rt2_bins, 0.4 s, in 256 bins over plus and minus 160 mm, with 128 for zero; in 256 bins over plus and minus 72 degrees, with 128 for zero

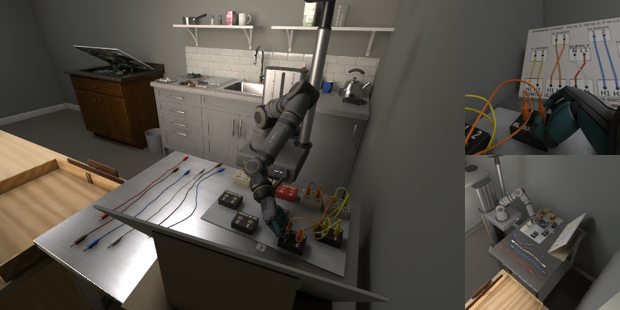R 563 260 136, 10 77 -63, 99 0 16, 0, tips 18 30 89, 16 48 92, 5 38 53. Base. Camera 1021 322 621, -78 -40 -49, -47 88 1

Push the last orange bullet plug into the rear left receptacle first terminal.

0 127 129 125 128 126 128 253 128 128 129 129 127 127 128 128 128 128 128 128
